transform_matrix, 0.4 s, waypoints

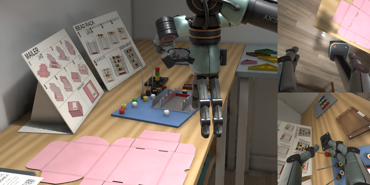R 348 -557 158, -8 -81 -58, -68 47 -56, 24, tips 0 -21 145, 12 20 146, -12 20 147. L 396 363 262, 0 0 -100, 0 -100 0, 126, tips 0 75 145, 12 -74 147, -12 -74 147. Base. Camera 586 1206 599, -7 -95 -32, -100 8 -2
right matrix: -0.728 -0.681 -0.081 0.348 -0.349 0.469 -0.812 -0.557 0.590 -0.563 -0.579 0.158; gripper: 0.024; thumb: 0.000 -0.021 0.145; index: 0.012 0.020 0.146; middle: -0.012 0.020 0.147
left matrix: 1.000 0.000 -0.002 0.396 0.000 -1.000 0.000 0.363 -0.002 0.000 -1.000 0.262; gripper: 0.126; thumb: 0.000 0.075 0.145; index: 0.012 -0.074 0.147; middle: -0.012 -0.074 0.147
base: 0.000 0.000 0.000

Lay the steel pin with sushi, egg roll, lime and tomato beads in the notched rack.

right matrix: -0.518 -0.840 0.161 0.335 -0.230 -0.045 -0.972 -0.548 0.824 -0.540 -0.170 0.131; thumb: 0.000 -0.022 0.145
left matrix: 1.000 0.000 -0.002 0.396 0.000 -1.000 -0.001 0.363 -0.002 0.001 -1.000 0.261
